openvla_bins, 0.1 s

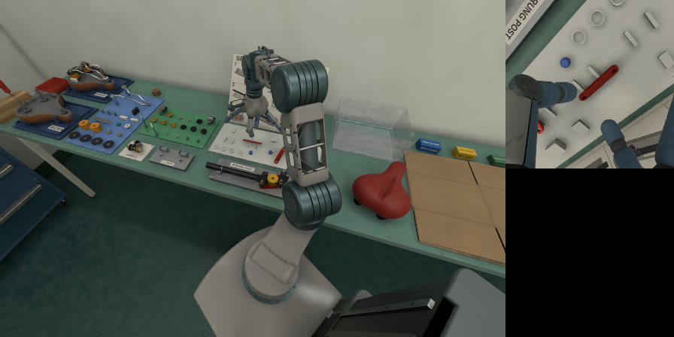R 6 -169 863, 0 62 78, 28 -75 59, 47, tips 0 -33 157, 124 0 138, 0 33 157, -124 0 139. Camera 1464, 0 -61 -79

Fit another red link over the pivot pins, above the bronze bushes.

128 128 128 128 128 128 74 128 128 128 128 128 128 128 128 128 128 128 128
